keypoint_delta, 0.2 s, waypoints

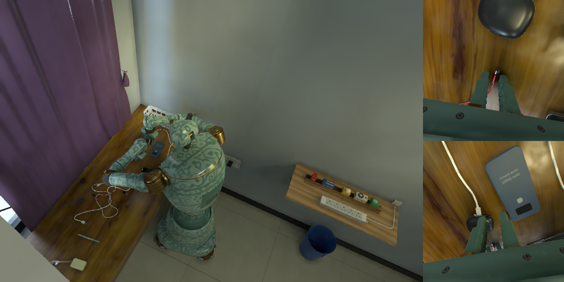R -223 1785 1295, -5 100 -7, 86 0 -51, 22. L -314 1847 1195, -27 95 15, 84 31 -45, 17. Base. Camera 2120, 10 80 60, 99 -12 0

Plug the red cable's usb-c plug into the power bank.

R500500500 L500500500 B500500500
